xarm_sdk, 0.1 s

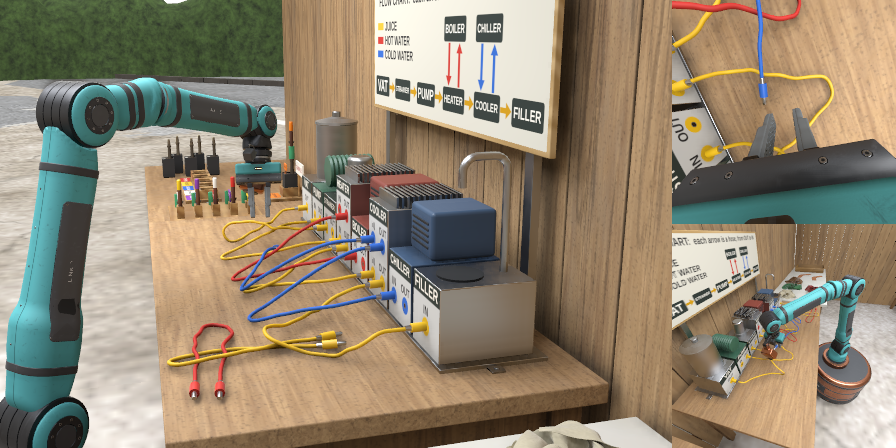R 585 383 108, -6 -30 -95, -97 23 -1, 25. Base. Camera 182 -1419 536, 31 92 -24, 95 -32 -1
arm.set_servo_cartesian([584.9, 382.6, 107.8, -179.5, -18.0, -103.4])
arm.set_gripper_position(194)
base.move(0.0, 0.0, 0.0)

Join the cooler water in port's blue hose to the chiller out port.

arm.set_servo_cartesian([566.1, 373.2, 109.7, -180.0, -18.4, -138.3])
base.move(-0.1, -0.1, 0.0)
